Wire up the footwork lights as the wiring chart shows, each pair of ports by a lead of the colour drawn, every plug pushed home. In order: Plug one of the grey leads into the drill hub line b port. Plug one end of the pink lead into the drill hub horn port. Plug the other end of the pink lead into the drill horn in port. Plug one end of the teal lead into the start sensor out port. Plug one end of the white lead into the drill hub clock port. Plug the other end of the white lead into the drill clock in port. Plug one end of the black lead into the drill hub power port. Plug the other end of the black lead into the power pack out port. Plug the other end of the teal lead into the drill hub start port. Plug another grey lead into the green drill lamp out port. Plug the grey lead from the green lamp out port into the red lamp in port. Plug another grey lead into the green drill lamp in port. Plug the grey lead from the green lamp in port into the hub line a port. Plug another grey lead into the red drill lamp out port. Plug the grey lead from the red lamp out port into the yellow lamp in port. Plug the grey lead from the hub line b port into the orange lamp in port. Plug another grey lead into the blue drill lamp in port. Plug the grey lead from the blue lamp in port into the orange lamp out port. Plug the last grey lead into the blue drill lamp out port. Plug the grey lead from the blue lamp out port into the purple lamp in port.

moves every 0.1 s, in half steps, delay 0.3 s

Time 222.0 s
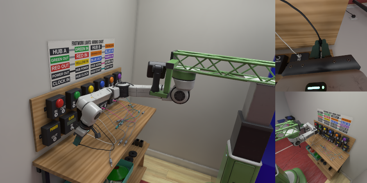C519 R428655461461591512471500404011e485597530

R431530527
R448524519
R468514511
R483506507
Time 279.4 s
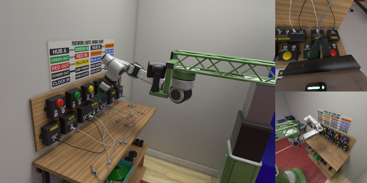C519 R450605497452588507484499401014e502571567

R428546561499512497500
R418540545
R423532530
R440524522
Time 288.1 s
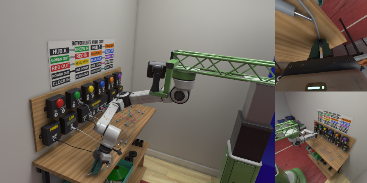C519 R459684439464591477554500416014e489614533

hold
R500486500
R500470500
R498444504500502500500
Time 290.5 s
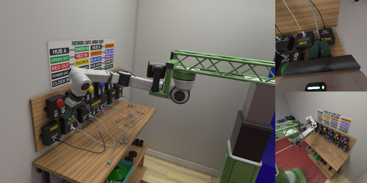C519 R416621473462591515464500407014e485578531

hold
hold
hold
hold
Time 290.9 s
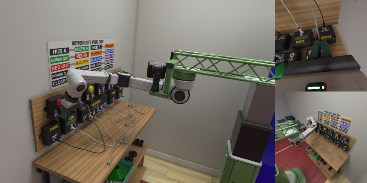C519 R410624475461591515464500407014e484579530

hold
hold
hold
R500500500
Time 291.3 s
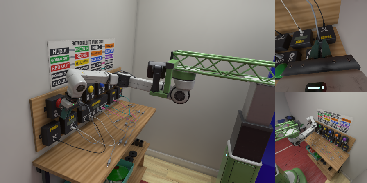C519 R409624475461591515464500407014e484579530

R495500502
R491500505499500497500
R488500506
R488498506
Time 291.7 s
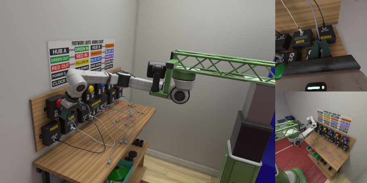C519 R409624475461591515464500407014e484579530

R488498506
R486498506
R480500508
R480500510
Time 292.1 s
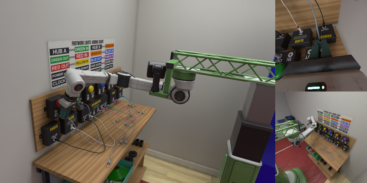C519 R407624476462591515464500407014e484579529

R480498510
R476500508
R476500508
R473500509
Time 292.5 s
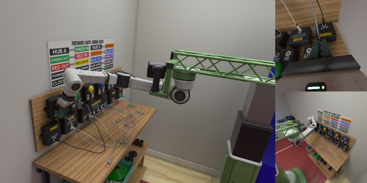C519 R404624477463592515464500407014e484579527

R478500509
R486500506
hold
hold
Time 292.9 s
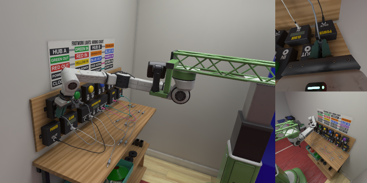C519 R400624478463592515463500407014e483579524

R487500505
R489500504500498504517
R495500502
R497500501
hold
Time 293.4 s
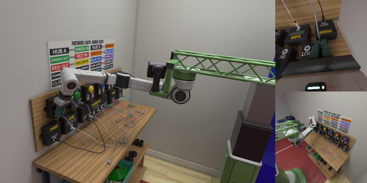C519 R400624479464592515463501407014e483579523

R497500501
R500498500501500503500
R503498499
hold
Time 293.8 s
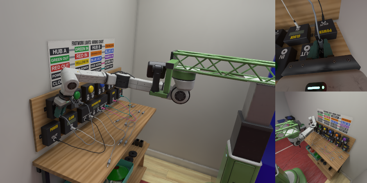C519 R400624479463592514464500407020e483579525

hold
hold
R505490498
R514480494
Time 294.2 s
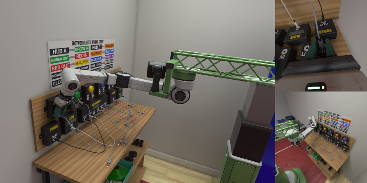C519 R400624479462591515464500407031e483579525

R533466487
R553458481
R577456473500504500500e505482522
R593462469501510498500e507484521
R595482482501530498500e506484514
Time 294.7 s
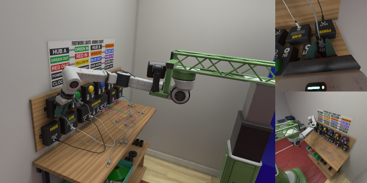C519 R403621477462591515464500407031e484577526

R591500500500552500500e506470505
R583522520500578500500e509450495
R576534537501596498500e508450488
R572542544499606497500e506462487
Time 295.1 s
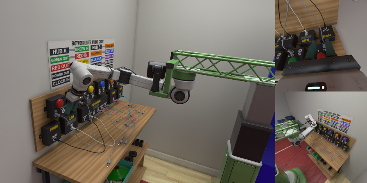C519 R421613472463591518455500411031e485573531

R573544542499608497500e505476494
R574542540501610498500e503494504
R573542537501610498500e503498512
R573544537501610498500e505510531
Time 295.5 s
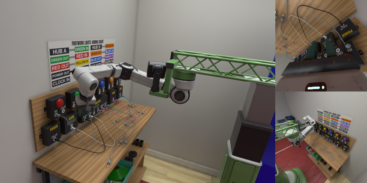C519 R437620478481591536411500454031e487564530

R573544533500608500500
R572544530500608500500
R570544529501608498500
R568544529499608497500
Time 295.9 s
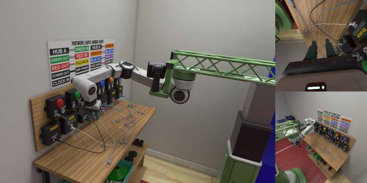C519 R450627486508591540402500520031e488563533

R567544526499608497500
R566542525500608500500
R563542526500608500500
R560544527498608499500
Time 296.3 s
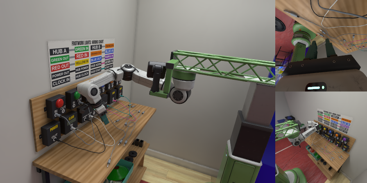C519 R467638493536591520452500588031e491571548

R556544527498608499500
R550546529498608499500
R547548532498608499500
R542552533498608499500
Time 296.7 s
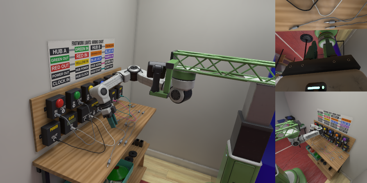C519 R478646497540591493518499598031e504576570

R538552536498606499500
R535550537500602500500
R534544536500594500500
R527532526498572499500
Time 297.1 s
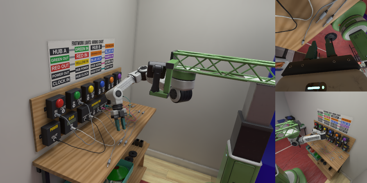C519 R490657504521591464587500549031e524579589

R517522519498548499500
R508510511500524500500
R503502504
hold
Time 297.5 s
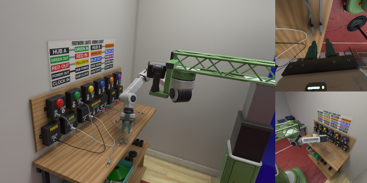C519 R496666511496591458600500491031e539574597

hold
hold
R500514500
R500530500
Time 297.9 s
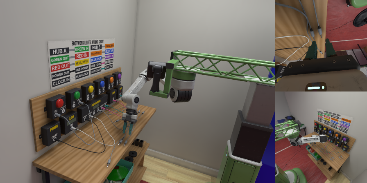C519 R498668513490591459597500476031e541572597

R501548498
R501558498
R500556500
R500544500500498500470
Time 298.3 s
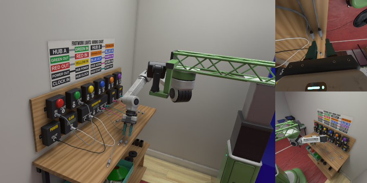C519 R497672513490591459597500476031e540574597

R500530500
R502516501
hold
R500500500
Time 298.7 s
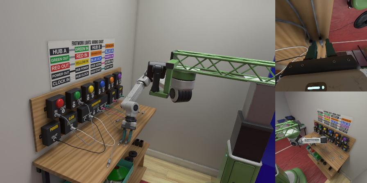C519 R497682512490590459597500477031e536583597

R500500500
hold
hold
hold
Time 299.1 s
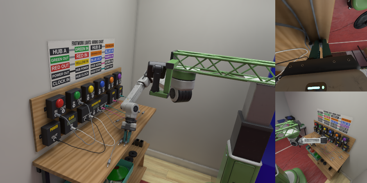C519 R498684513490591459597500477014e536584597

hold
R500486500
R500468500
R502442505500496500500
R506422514500486500500
R515414534498466499500e566472521
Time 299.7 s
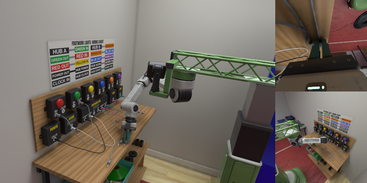C519 R497682513490591459597500477014e536584597

R525418550496448500500e584492527
R532422567494432499500e582502524
R536424577494420499500
R540424588495412497500
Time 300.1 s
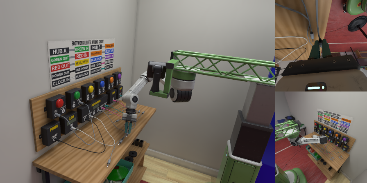C519 R500667518497591458600500493014e544575599

R542422596495406497500
R543418603495402496500
R542416607496400494500
R541416609499400493500
